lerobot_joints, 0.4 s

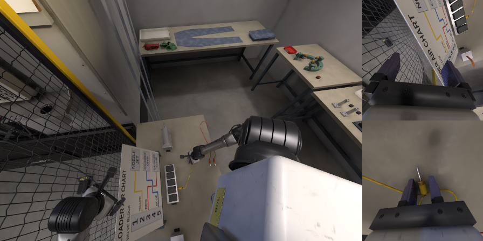R joints -15 34 -40 78 24 -29 -9, 198 -280 18, 22 19 -96, 65 -76 0, 29. L joints 41 24 -52 118 50 -108 150, 434 68 466, 11 -15 -98, -98 14 -13, 94. Torso joints 712. Base. Camera 186 -61 1024, 19 -46 -87, -92 -39 0
{"right_j1.pos": -15.2, "right_j2.pos": 33.6, "right_j3.pos": -39.7, "right_j4.pos": 78.0, "right_j5.pos": 23.7, "right_j6.pos": -28.8, "right_j7.pos": -9.4, "right_grip.pos": 31, "left_j1.pos": 41.5, "left_j2.pos": 23.7, "left_j3.pos": -51.9, "left_j4.pos": 118.1, "left_j5.pos": 50.4, "left_j6.pos": -107.9, "left_j7.pos": 150.0, "left_grip.pos": 100, "t1.pos": 712.0, "forward.pos": 0.0, "left.pos": 0.0, "turn_left.pos": 0.0}

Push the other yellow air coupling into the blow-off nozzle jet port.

{"right_j1.pos": -15.8, "right_j2.pos": 34.9, "right_j3.pos": -40.7, "right_j4.pos": 77.7, "right_j5.pos": 24.7, "right_j6.pos": -27.0, "right_j7.pos": -10.5, "right_grip.pos": 30, "left_j1.pos": 41.5, "left_j2.pos": 23.6, "left_j3.pos": -52.0, "left_j4.pos": 118.0, "left_j5.pos": 50.4, "left_j6.pos": -107.9, "left_j7.pos": 150.0, "left_grip.pos": 100, "t1.pos": 712.0, "forward.pos": 0.0, "left.pos": 0.1, "turn_left.pos": 0.0}
